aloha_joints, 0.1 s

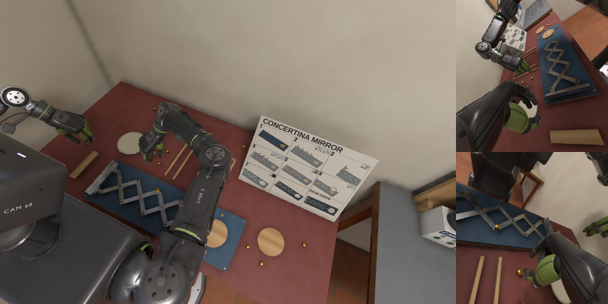R joints 80 -5 -94 59 122 -82 -92, 389 124 74, -3 1 -100, -88 48 3, 14, tips 15 26 125, 15 68 125, 6 44 75, -10 40 66, -21 39 60. L joints 87 104 -89 122 121 -66 -59, 295 360 159, 1 0 -100, -35 94 -1, 22, tips 15 -29 124, 24 -65 125, 6 -66 125, -10 -40 66, -22 -39 60. Torso joints 453. Base. Camera 77 -300 838, 52 18 -84, 41 -91 6
[1.525, 1.808, -1.551, 2.124, 2.107, -1.159, -1.027, 0.22, 0.015, -0.029, 0.124, 0.024, -0.065, 0.125, 0.006, -0.066, 0.125, -0.010, -0.040, 0.066, -0.022, -0.039, 0.060, 1.403, -0.084, -1.638, 1.033, 2.137, -1.433, -1.607, 0.15, 0.015, 0.026, 0.125, 0.015, 0.068, 0.125, 0.006, 0.044, 0.075, -0.010, 0.040, 0.066, -0.021, 0.039, 0.060, 0.453, 0.000, 0.000, 0.000]

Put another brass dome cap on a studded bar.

[1.525, 1.809, -1.551, 2.125, 2.107, -1.159, -1.026, 0.22, 0.015, -0.028, 0.124, 0.024, -0.065, 0.125, 0.006, -0.066, 0.125, -0.010, -0.040, 0.066, -0.021, -0.039, 0.060, 1.360, -0.092, -1.642, 0.985, 2.110, -1.370, -1.581, 0.16, 0.015, 0.026, 0.125, 0.015, 0.068, 0.125, 0.006, 0.044, 0.075, -0.010, 0.040, 0.065, -0.021, 0.039, 0.060, 0.453, 0.000, 0.000, 0.000]
